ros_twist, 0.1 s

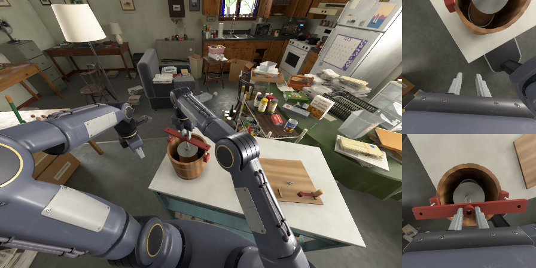R 499 208 293, 0 -1 -100, -28 -96 1, 28. L 342 375 302, 0 0 -100, -59 -81 0, 32. Base. Camera 52 22 792, 68 16 -71, 23 -97 0

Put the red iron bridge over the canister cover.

right_twist: {linear: {x: 0.000, y: 0.000, z: 0.000}, angular: {x: 0.00, y: 0.00, z: 0.00}}
right_gripper: {position: 0.000}
left_twist: {linear: {x: 0.000, y: 0.000, z: 0.000}, angular: {x: 0.00, y: 0.00, z: 0.00}}
left_gripper: {position: 0.032}
cmd_vel: {linear: {x: 0.000, y: 0.000}, angular: {z: 0.00}}
